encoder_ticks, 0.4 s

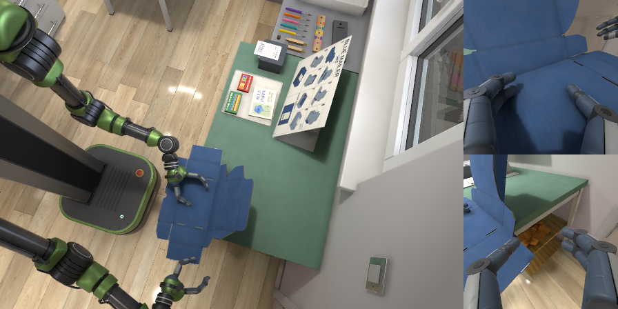R joints 20 32 52 67 -110 4, 690 -220 811, 58 69 -43, 77 -64 -1, 66, tips 0 -42 146, 12 40 147, -12 41 146. L joints -4 -6 95 72 -62 14, 586 52 778, 88 -37 -30, -42 -90 -10, 79, tips 0 50 146, 12 -47 147, -12 -46 146. Torso joints 533. Base. Camera 738 -102 1995, -5 28 -96, 95 29 3
2280,2417,2640,2812,798,2091,66,0,-42,146,12,40,147,-12,41,146,2007,1978,3124,2863,1342,2208,79,0,50,146,12,-47,147,-12,-46,146,533,0,0,2048

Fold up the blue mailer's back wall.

2275,2368,2758,2681,775,1941,66,0,-42,146,12,41,147,-12,40,147,2006,1980,3116,2857,1343,2211,80,0,50,146,12,-46,147,-12,-47,146,533,0,0,2048
